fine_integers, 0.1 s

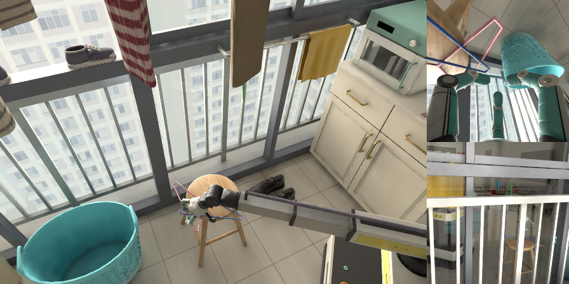R 1009 90 539, 54 5 -84, 58 70 41, 31, tips 0 -23 133, 20 12 133, -20 12 133. Camera 640 721 1768, 24 -65 -72, -94 -35 0
100899,8990,53900,9908,24138,3550,3118,0,-2331,13268,2048,1200,13286,-2048,1197,13274

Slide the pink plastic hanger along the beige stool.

100971,8970,53571,10003,24381,3390,3173,0,-2369,13245,2094,1199,13240,-2060,1171,13284
